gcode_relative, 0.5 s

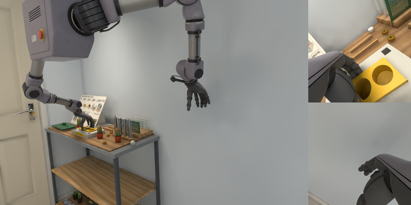R 487 -386 280, 0 0 -100, 100 0 0, 96, tips 15 -12 123, 26 105 124, 5 106 125, -16 106 122, -40 102 103. L 373 491 58, -1 -1 -100, -100 0 1, 69, tips 15 -5 125, 24 -89 125, 5 -89 125, -15 -90 122, -36 -85 109. Base. Camera -399 -882 453, 75 65 -14, 65 -76 -4

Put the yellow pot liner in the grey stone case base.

T2 G91 G1 X0.0 Y0.7 Z8.1 A0.0 B0.0 C0.3 S75.7
T2 M100 (thumb) -0.1 -0.1 0.0
T2 M100 (index) 0.5 0.6 0.0
T2 M100 (middle) 0.0 0.2 0.0
T2 M100 (ring) -0.5 1.6 0.1
T2 M100 (little) 0.4 1.2 0.3
